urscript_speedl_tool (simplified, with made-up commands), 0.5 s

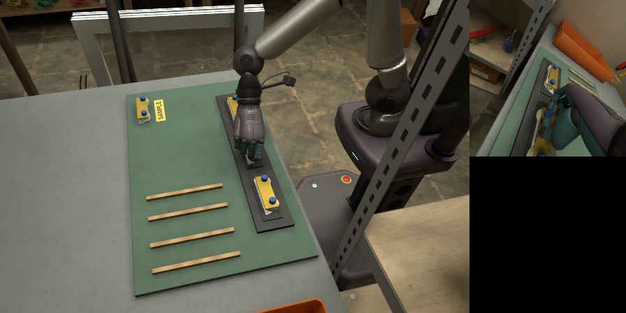R 56 693 626, 0 100 0, 5 0 -100, 5, tips 17 32 107, 18 61 108, 7 44 67, -10 41 60, -22 41 54. Base. Camera 737, 1 75 66, 100 -1 0

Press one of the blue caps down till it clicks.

speedl(in_tool([0.003, 0.022, -0.069, 0.00, 0.02, 0.19]), a=5)
rq_move(225)
set_thumb([0.000, -0.005, 0.000])
set_index([-0.002, 0.006, 0.000])
set_middle([0.000, 0.000, 0.011])
set_ring([0.000, -0.001, 0.007])
set_little([0.001, 0.000, 0.005])
set_base([0.000, 0.000, 0.000])
